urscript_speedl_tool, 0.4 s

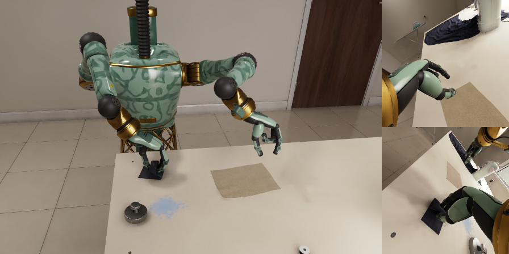R -91 482 677, 3 100 -2, 99 -4 -14, 14, tips 13 26 105, 18 52 106, 3 53 105. L 209 421 669, 13 94 -30, -97 5 -26, 15, tips 11 -20 104, 18 -59 105, 5 -37 58. Camera 505, 1 47 88, 100 -2 0

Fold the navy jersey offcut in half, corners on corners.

speedl(in_tool([0.001, -0.038, -0.011, 0.00, 0.00, 0.00]), a=5) # right
rq_move(255) # right
set_thumb([0.006, 0.051, -0.019]) # right
set_index([-0.003, -0.033, -0.011]) # right
set_middle([0.000, -0.015, -0.005]) # right
speedl(in_tool([0.000, 0.000, 0.000, 0.00, 0.00, 0.00]), a=5) # left
rq_move(207) # left
set_thumb([0.000, 0.000, 0.000]) # left
set_index([0.000, 0.000, 0.000]) # left
set_middle([0.000, 0.000, 0.000]) # left
